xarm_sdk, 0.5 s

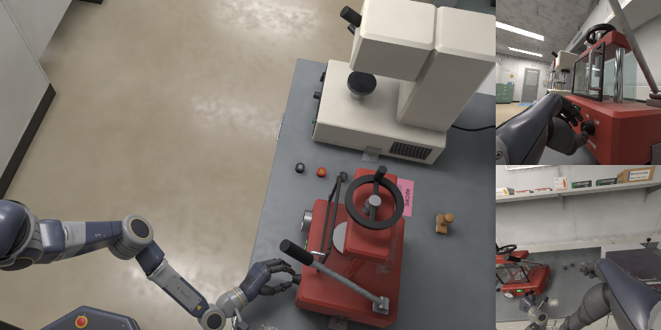R 392 -25 1340, 30 62 -73, 94 -32 11, 96, tips 15 -12 123, 21 106 124, 4 106 125, -13 107 122, -28 104 102. L 667 360 937, 82 34 -46, 0 -80 -60, 19, tips 16 -31 124, 20 -65 125, 3 -64 126, -12 -59 122, -28 -61 110. Camera 607 5 2260, -9 45 -89, 97 22 2
right.set_servo_cartesian([392.3, -25.4, 1340.1, 171.5, -42.7, 76.8])
right.set_gripper_position(850)
right.move_thumb(14.9, -12.0, 123.1)
right.move_index(21.1, 105.6, 124.2)
right.move_middle(3.9, 106.3, 125.3)
right.move_ring(-12.6, 106.7, 121.6)
right.move_little(-28.2, 104.3, 102.2)
left.set_servo_cartesian([667.2, 360.4, 936.8, -127.2, -41.1, -40.8])
left.set_gripper_position(167)
left.move_thumb(16.3, -30.6, 123.9)
left.move_index(20.0, -65.3, 124.9)
left.move_middle(3.2, -63.5, 126.0)
left.move_ring(-12.4, -59.2, 121.7)
left.move_little(-27.6, -61.1, 109.6)

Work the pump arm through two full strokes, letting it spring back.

right.set_servo_cartesian([389.7, -24.6, 1340.8, 171.2, -42.7, 77.0])
left.set_servo_cartesian([621.3, 341.5, 1013.9, -136.9, -35.8, -34.5])
left.set_gripper_position(651)
left.move_thumb(15.1, 0.4, 123.9)
left.move_index(21.2, -97.1, 125.0)
left.move_middle(4.2, -89.5, 125.9)
left.move_ring(-12.4, -92.2, 121.8)
left.move_little(-30.5, -94.9, 106.8)
